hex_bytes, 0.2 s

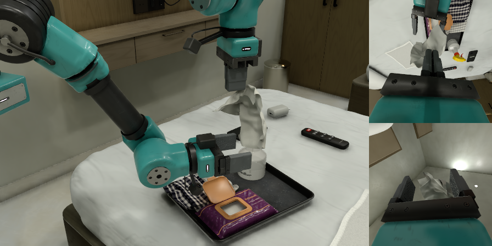R 111 440 757, 97 -1 26, -26 -1 97, 79. L 100 283 764, 0 100 0, -26 0 97, 2. Camera 1170, -1 44 90, 100 2 0

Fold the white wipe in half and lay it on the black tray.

8037FB8F67F97FD7FD2CE800800800800800800FA2
